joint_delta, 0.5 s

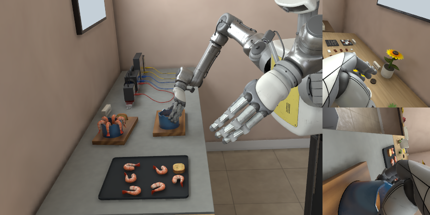R joints 48 105 -105 100 11 43 -8, 449 -537 70, 60 7 -80, -11 99 0, 100, tips 9 -10 133, 25 105 136, 6 107 136, -11 106 132. L joints 89 128 -65 133 -100 59 -63, 461 413 447, 65 -39 -65, -49 -87 2, 104, tips 9 10 133, 25 -112 135, 6 -113 135, -11 -113 131. Torso joints 713. Camera 675 1113 756, -10 -93 -36, -99 13 -7

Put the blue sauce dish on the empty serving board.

R496496500500505497493483t498524503i498485502m500484499r501494501
